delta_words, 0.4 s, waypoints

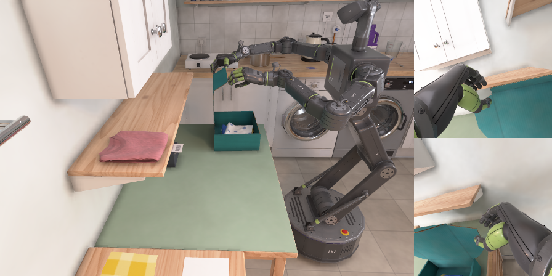R 51 491 1600, -33 54 -77, -94 -18 28, 32, tips 15 23 124, 21 70 125, 4 70 125, -12 70 121, -28 72 109. L 113 431 1223, -75 58 32, 65 73 20, 32, tips 15 -23 124, 21 -70 125, 4 -70 125, -12 -71 122, -28 -72 109. Base. Camera 1625, -1 51 86, 100 3 0

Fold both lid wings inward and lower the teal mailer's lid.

R near 1 open 1t500500500i500500500m500500500r500500500l500500500 L left 30 down 46 near 95 tipaway 18 cw 8 tipright 18 close 1t500500500i500500500m500500500r500500500l500500500 B500500500
